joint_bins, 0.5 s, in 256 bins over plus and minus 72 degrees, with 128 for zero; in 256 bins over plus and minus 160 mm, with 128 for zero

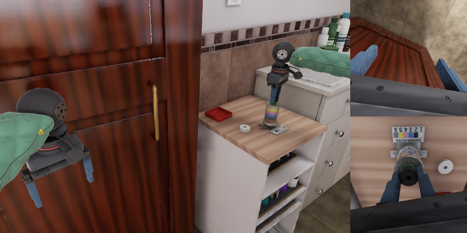R joints 121 72 -112 95 -80 97 -165, 730 -600 140, 0 0 -100, -11 99 0, 31. L joints 112 55 -97 104 -76 97 -131, 751 313 171, 0 0 -100, 0 100 0, 110. Torso joints 443. Base. Camera 244 397 596, 67 -57 -47, -65 -76 -1

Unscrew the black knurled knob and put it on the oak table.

128 128 128 128 128 128 126 99 128 128 128 128 128 128 128 255 128 128 128 128
